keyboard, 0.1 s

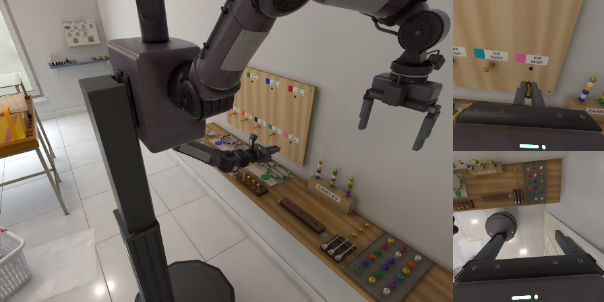R 354 271 517, 0 100 0, 57 0 -82, 110. L 222 631 1068, 82 11 56, 56 -2 -83, 11. Base. Camera 793, -1 51 86, 100 2 0

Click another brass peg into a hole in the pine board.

L> d8 r2 w4 i1 l1 x11
